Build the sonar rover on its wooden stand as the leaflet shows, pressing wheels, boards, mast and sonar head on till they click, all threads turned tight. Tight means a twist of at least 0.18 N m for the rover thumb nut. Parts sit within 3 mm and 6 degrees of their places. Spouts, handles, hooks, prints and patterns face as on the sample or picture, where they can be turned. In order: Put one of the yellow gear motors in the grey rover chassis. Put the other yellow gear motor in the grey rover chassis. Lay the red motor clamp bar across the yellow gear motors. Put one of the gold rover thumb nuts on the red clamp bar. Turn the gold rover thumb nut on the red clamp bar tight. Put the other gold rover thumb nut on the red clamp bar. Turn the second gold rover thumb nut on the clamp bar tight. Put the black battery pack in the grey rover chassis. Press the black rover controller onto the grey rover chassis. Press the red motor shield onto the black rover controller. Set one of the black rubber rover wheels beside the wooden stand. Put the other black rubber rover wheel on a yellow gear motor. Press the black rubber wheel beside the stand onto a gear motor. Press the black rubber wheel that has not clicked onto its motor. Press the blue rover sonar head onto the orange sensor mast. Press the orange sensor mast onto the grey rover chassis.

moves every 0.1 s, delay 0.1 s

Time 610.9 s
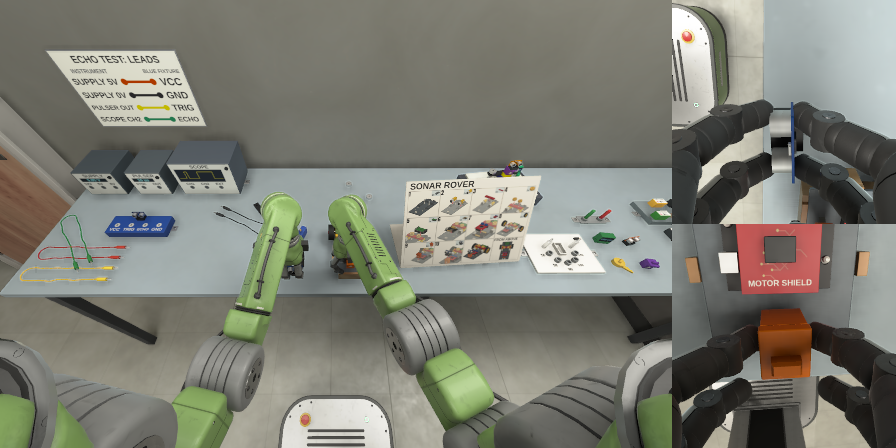C552 R511682353507600499600493500022t519481646i518519649m482529647r482471647e534615281 L470671344500600500498500600008t518510646i518486647m482488647r482513646e455622269 E500552

R500503499
R500503499
R500504499
R500505499
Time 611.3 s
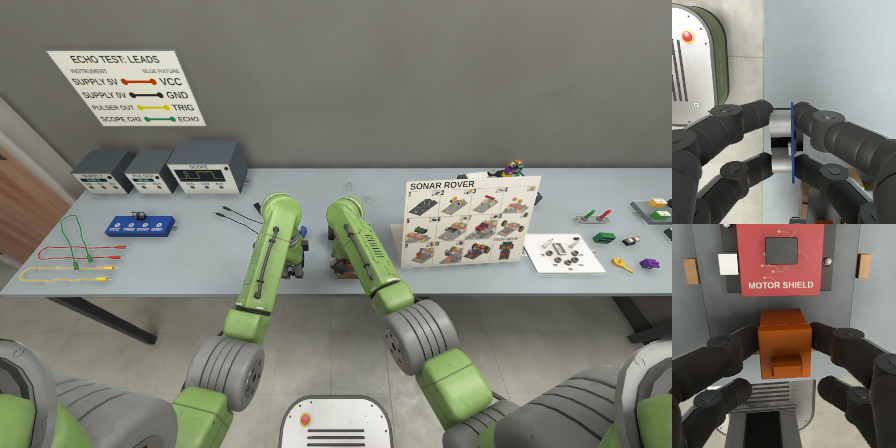C552 R511684353509600500600491501022t519481646i518519649m482529647r482471647e534615282 L470671344500600500498500600008t518510646i518486647m482488647r482513646e455622269 E500552

R500504499
R501503499
R501502499
hold
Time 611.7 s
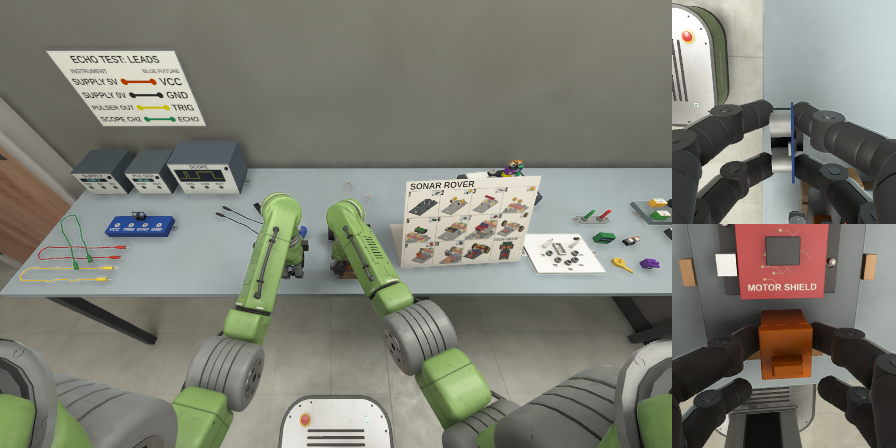C552 R511686353509600500600491501022t519482646i518520649m482529647r482471647e534616282 L470671344500600500498500600008t518510646i518486647m482488647r482513646e455622269 E500552

hold
Rt500499500i500497499
Rt500499500i500499500
Ri500501500m500501500r500499500
Rt500499500i500502500m500502500r500498500
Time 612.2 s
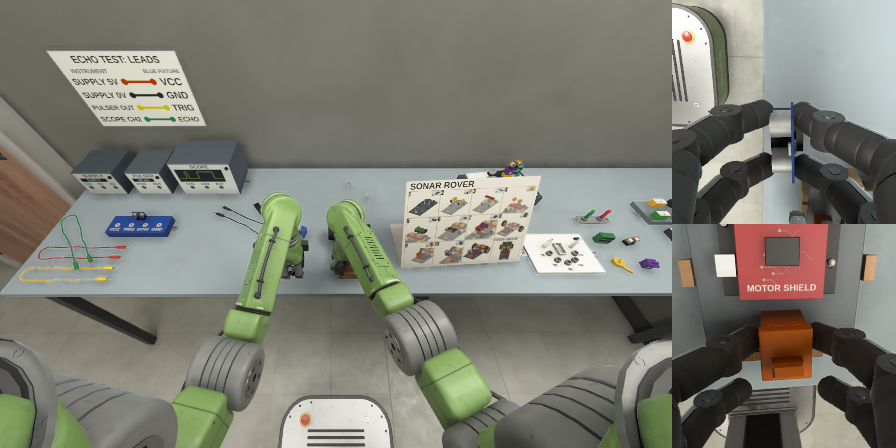C552 R511686353509600500600491501024t519480646i518520650m482529647r482471647e534616282 L470671344500600500498500600008t518510646i518486647m482488647r482513646e455622269 E500552

Rt500498500i500503500m500503500r500497500
Rt500497500i500503500m500504500r500496500
R500499499t500496500i500503499m500502500r500498500
Rt500496500i500505498m500499500r500501500
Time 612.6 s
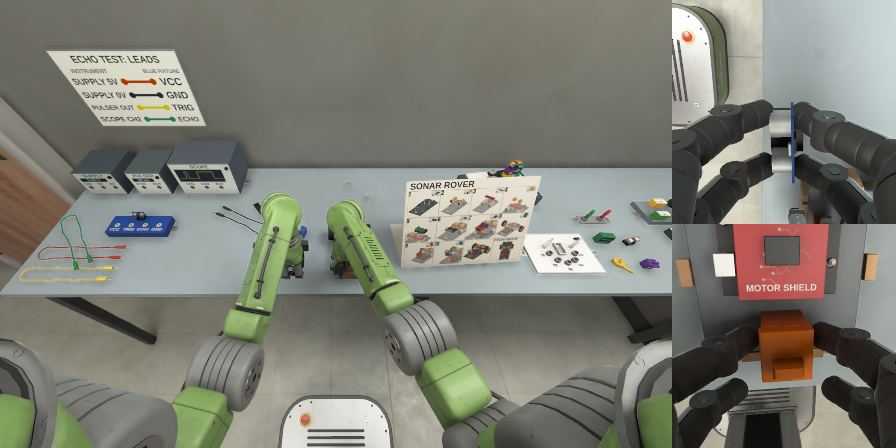C552 R511686353509600500600491501030t519477646i518523649m482533647r482467647e534616282 L470671344500600500498500600008t518510646i518486647m482488647r482513646e455622269 E500552

Rm500497500r500503500
Ri500503498m500495500r500504500
R500497499i500500499m500495500r500505500
R500492499
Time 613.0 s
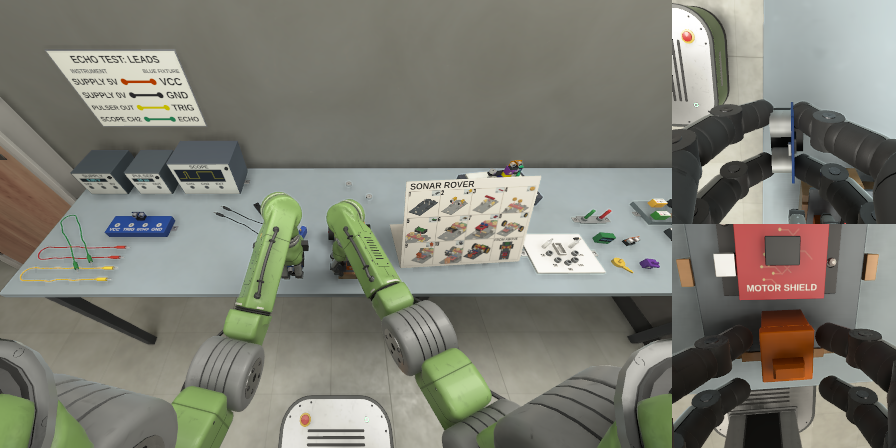C552 R511686353509600500600491501036t519474646i518527647m482528647r482471647e534616282 L470671344500600500498500600008t518510646i518486647m482488647r482513646e455622269 E500552

R500487499 Lt500487494i500520491
R500485499
R500486498
R500489499
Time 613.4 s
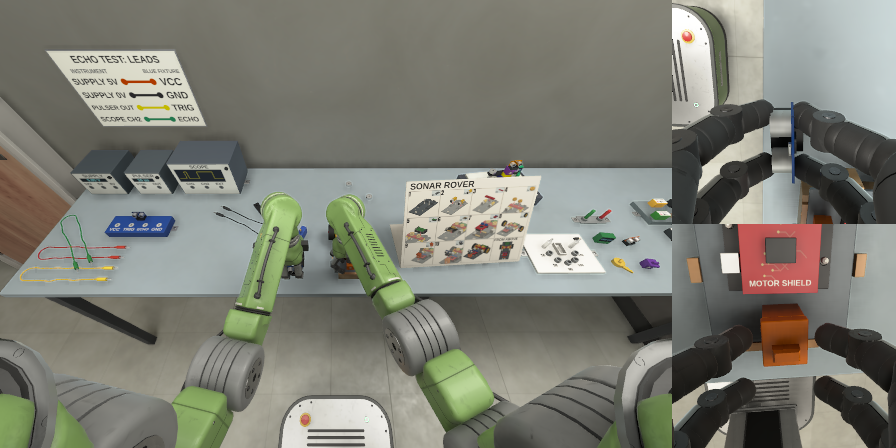C552 R511681353509600500600491501036t519474646i518526647m482527647r482473647e534615281 L470671344500600500498500600008t518510647i518486647m482488647r482513646e455622269 E500552

R501493499
hold
R500499499
hold
hold
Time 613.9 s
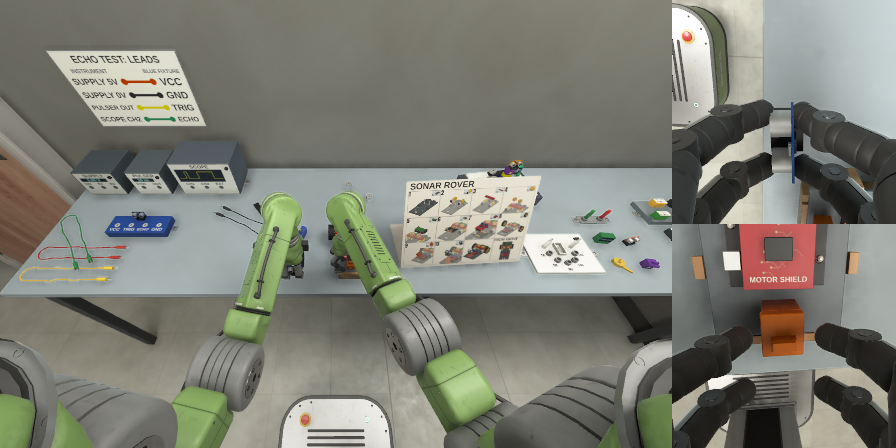C552 R511679353509600500600491501036t519474646i518526647m482527647r482474647e534613281 L470671344500600500498500600008t518510647i518486647m482488647r482513646e455622269 E500552

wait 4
Rt500516501i500491502m500491502r500508502
hold
Rt500514500i500490501m500490501r500510501
Ri500487498m500487498r500512498
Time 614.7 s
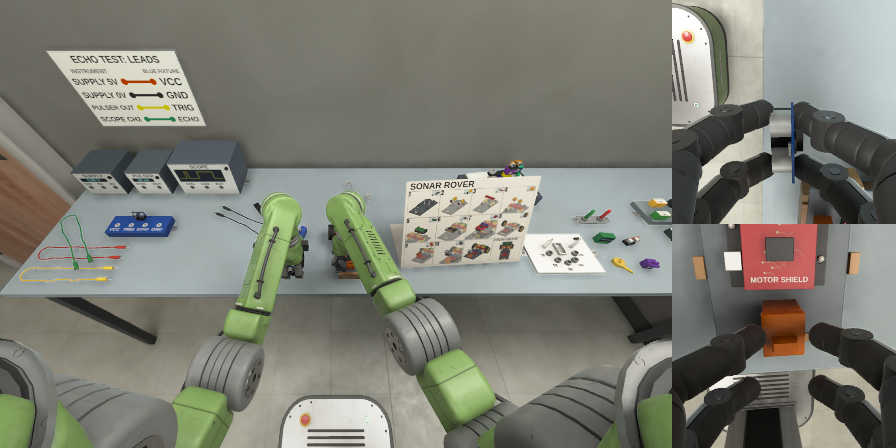C552 R511679353509600500600491501015t519488647i518520649m482520649r482480649e534613281 L470671344500600500498500600008t518510647i518486647m482488647r482513646e455622269 E500552

Rr500511498
hold
hold
hold
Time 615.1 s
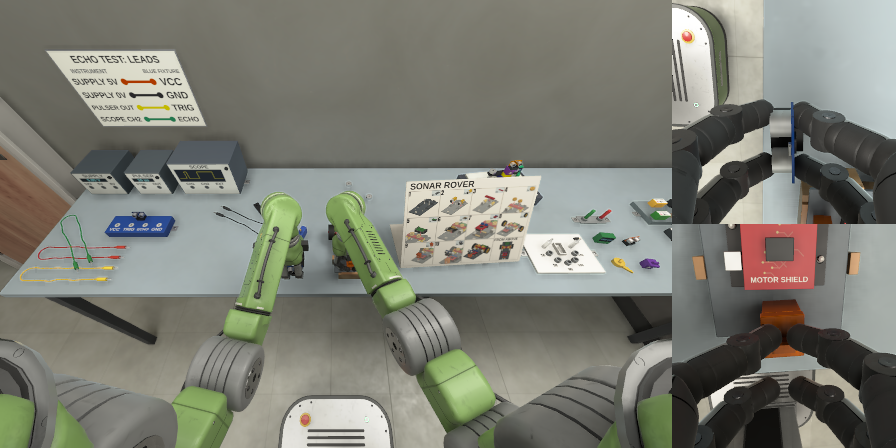C552 R511679353509600500600491501001t519492647i518509647m482509647r482491647e534613281 L470671344500600500498500600008t518510647i518486647m482488647r482513646e455622269 E500552

hold
R501501501500500505500e504504501
R501503503500500509500e508507500 Le500500501
R502505501500501507500
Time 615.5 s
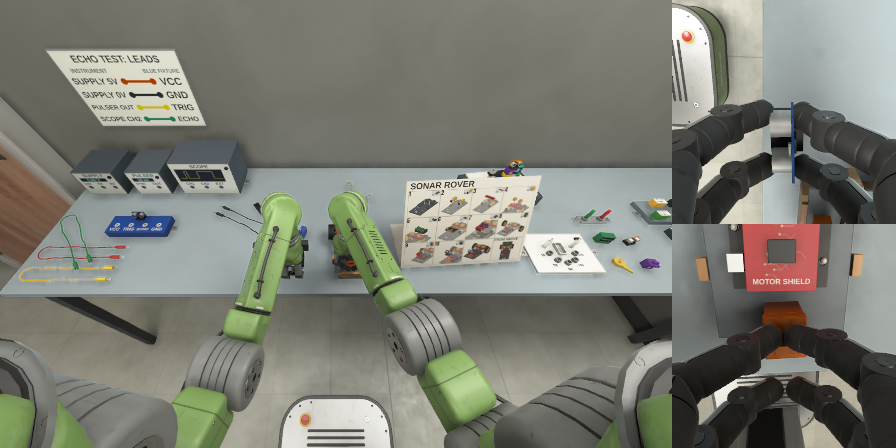C552 R511679354503600500600497501001t519492647i518508647m482509647r482492647e536614281 L470670344500600500498500600008t518510647i518486647m482488647r482513646e456622269 E500552

R502506499
R501508497500500501500
R502510497t499501500
R502512497t499502500
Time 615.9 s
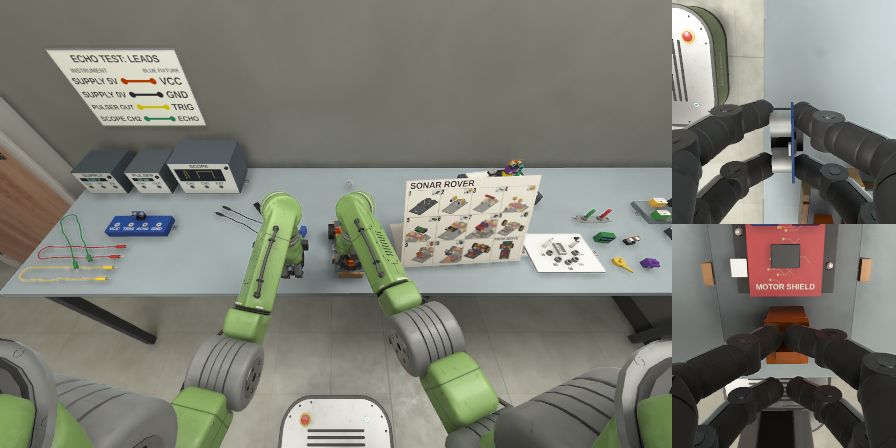C552 R511680355499600501600501501000t518492646i518508646m482509647r482492647e537615281 L470670344500600500498500600008t518510647i518486647m482488647r482513646e456622270 E500552

R502515496
R503518495t500501500i500500501
R504520495t501500501i500500502
R504520495
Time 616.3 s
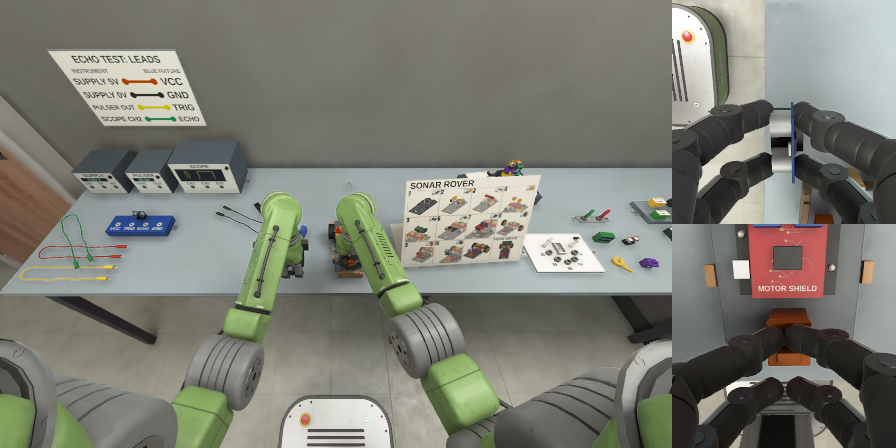C552 R511680356499600503600501501000t518493646i518508646m482509647r482492647e537616282 L470670345500600500498500600008t518510647i518486647m482488647r482513646e456622271 E500552

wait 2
R503521495
R503522495
hold
Lt500488495m500517493r500486495
